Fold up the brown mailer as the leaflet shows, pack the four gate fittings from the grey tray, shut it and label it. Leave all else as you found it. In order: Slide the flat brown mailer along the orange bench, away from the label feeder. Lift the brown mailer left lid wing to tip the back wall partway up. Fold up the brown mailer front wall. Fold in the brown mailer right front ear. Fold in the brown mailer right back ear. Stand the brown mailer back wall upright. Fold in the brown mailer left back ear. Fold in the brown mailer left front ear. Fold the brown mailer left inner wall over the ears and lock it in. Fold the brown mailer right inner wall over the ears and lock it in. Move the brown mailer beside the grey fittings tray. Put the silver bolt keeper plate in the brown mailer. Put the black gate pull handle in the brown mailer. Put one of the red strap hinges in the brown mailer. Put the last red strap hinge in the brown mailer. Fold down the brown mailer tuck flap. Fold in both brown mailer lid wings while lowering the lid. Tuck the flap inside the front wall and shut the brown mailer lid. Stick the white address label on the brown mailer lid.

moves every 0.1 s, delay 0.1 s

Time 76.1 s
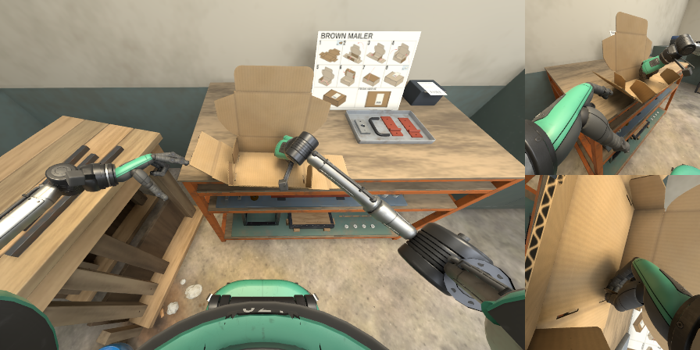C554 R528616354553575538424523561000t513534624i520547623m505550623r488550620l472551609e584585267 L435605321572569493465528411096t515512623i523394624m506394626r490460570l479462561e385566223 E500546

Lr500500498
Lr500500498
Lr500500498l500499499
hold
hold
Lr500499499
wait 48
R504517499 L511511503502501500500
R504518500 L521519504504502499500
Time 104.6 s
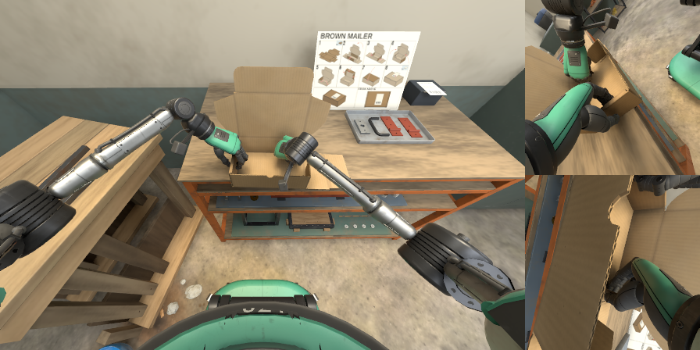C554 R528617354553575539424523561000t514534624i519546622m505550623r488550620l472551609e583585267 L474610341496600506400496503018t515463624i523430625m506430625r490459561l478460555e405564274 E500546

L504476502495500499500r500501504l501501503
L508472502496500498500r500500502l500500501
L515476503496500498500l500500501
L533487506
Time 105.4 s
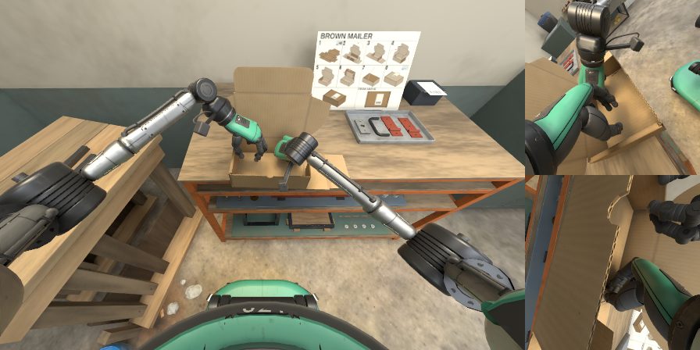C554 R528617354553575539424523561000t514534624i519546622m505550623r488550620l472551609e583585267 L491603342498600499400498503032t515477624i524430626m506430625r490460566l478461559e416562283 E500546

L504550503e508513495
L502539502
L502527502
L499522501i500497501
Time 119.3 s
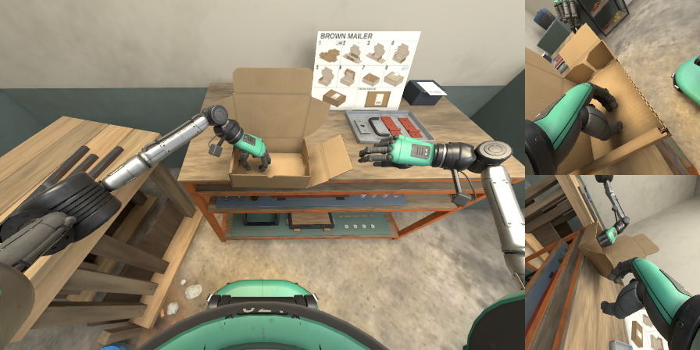C554 R583599337464578550410457503046t515516624i523577625m506578625r490540566l479539560e607582236 L494617343499600500400499503027t516474624i524432625m506432625r490459564l478461559e420568281 E500546

R485524505502502504500
R478522505501501505500
R475505505501500503500
R472486504500499500500
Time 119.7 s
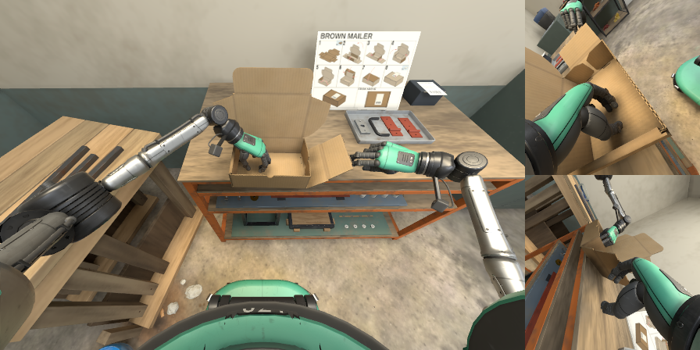C554 R576605338461576552412452503046t515516624i523577625m506578625r490540566l479539560e602586235 L494617343499600500400499503027t516474624i524432625m506432625r490459564l478461559e420567281 E500546

R469477503498498496500
R467474503497497493500
R464475504496497491500
R462479504496498490500
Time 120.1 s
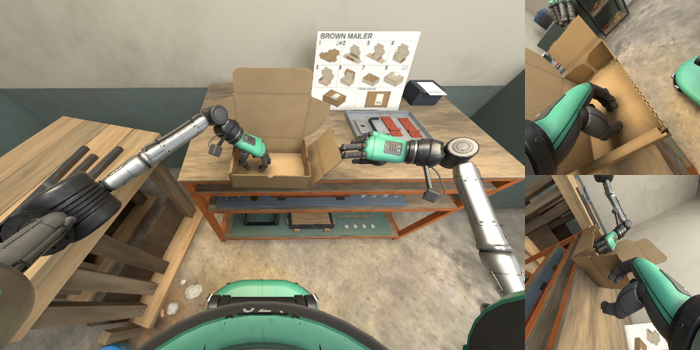C554 R564596338464579550409458501046t515516624i523577625m506577625r490540566l479539560e603586237 L494617343499600500400499503027t516474624i524432625m506432625r490459564l478461559e420567282 E500546

R460484504496498489500m500500501
R460490505494497488500
R460495505491495487500
R464503506487495487500
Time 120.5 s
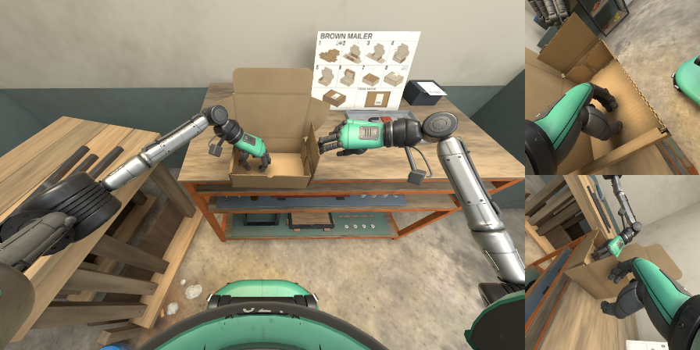C554 R549590339476587543404474500046t515516624i523577625m506577626r490540566l479539560e605582245 L494617343499600500400499503027t516474624i524432625m506432625r490459564l478461559e420568282 E500546

R468512506484496487500
R475521507482497490500
R482527506481498494500
R490529505485499497500m500500499
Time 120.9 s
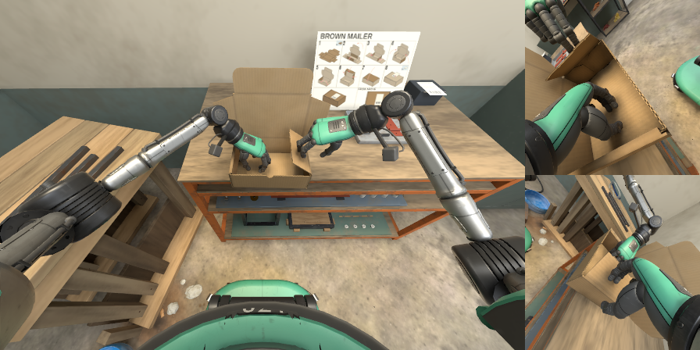C554 R538595340489597522401489499045t515516624i523575625m506577626r490540566l479539560e600578261 L494617343499600500400499503027t516474624i524432625m506432625r490459564l478461559e420568282 E500546

R497526503491500498500i501504500
R502522502
R506519502
R506515502i501501501
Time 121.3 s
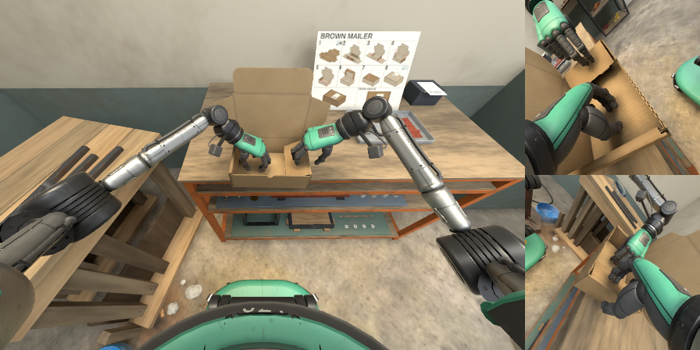C554 R536603340492599511400492499047t515516624i524578625m506577624r490540566l479539560e596578265 L494617343499600500400499503027t516474624i524432625m506432625r490459564l478461559e420568282 E500546

R504510502499500500500m500500501
hold
Ri500499500
Ri500498500
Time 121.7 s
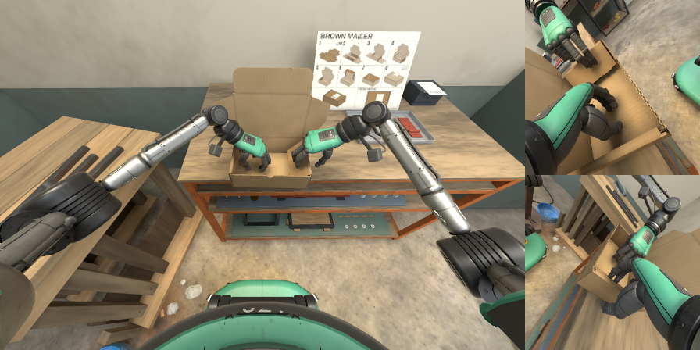C554 R537606340491599510400491499048t515516624i524580626m506579625r490540566l479539560e596579264 L494617343499600500400499503027t516474624i524432625m506432625r490459564l478461559e420568282 E500546

R501504502500500498500t500504500i500499499m501500500
R499506502498501493500t500505500
R497508503496501489500i499500500m501500500
R496509503495501487500t500504500m499500500
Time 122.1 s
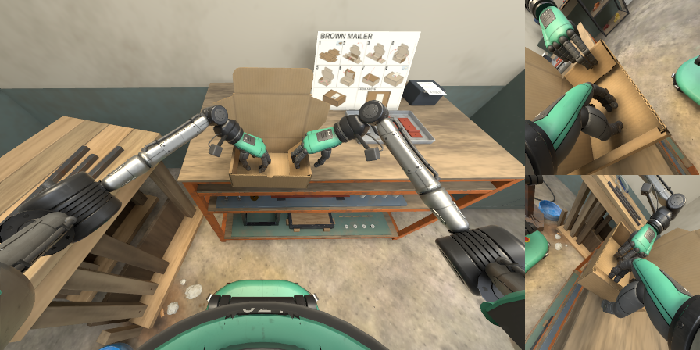C554 R537606340497600509400497500045t515519624i524580625m507579625r490540566l479539560e596578265 L494617343499600500400499503027t516474624i524432625m506432625r490459564l478461559e420568282 E500546

R496509503496501487500t500503500m499500500
R497507502497501489500t500503500
R498506502498500493500t500503500
R499504502499500497500t500503500
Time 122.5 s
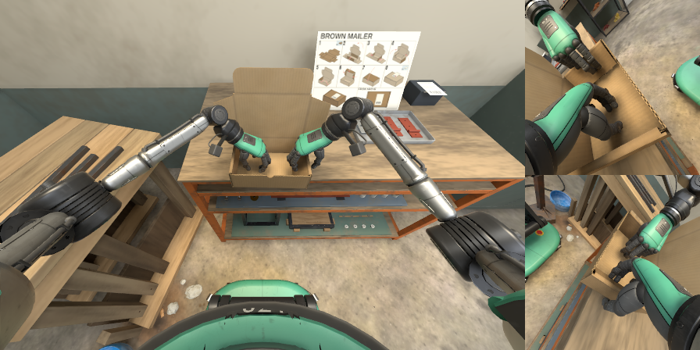C554 R536609340513599504401513501042t515523624i523580626m506580625r490540566l479539560e593577270 L494617343499600500400499503027t516474624i524432625m506432625r490459564l478461559e420568282 E500546

R500503502499500499500t500503500
Rt500503500
Rt500503500
Rt500503500
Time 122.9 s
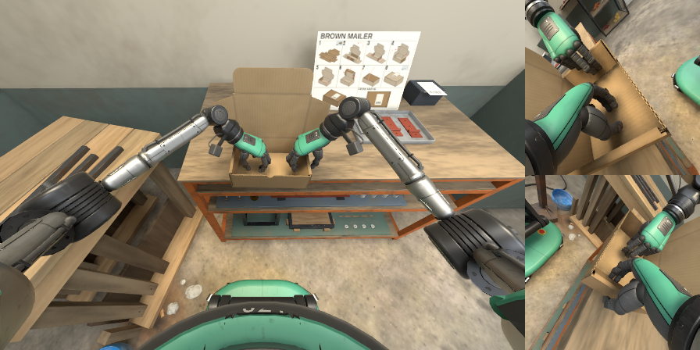C554 R536609340514599503401514501039t515527624i523580626m506580625r490540566l479539560e592576271 L494617343499600500400499503027t516474624i524432625m506432625r490459564l478461559e420568282 E500546

Rt500503500
Rt500503500
R501502502
Rt500503500
R502502502
hold
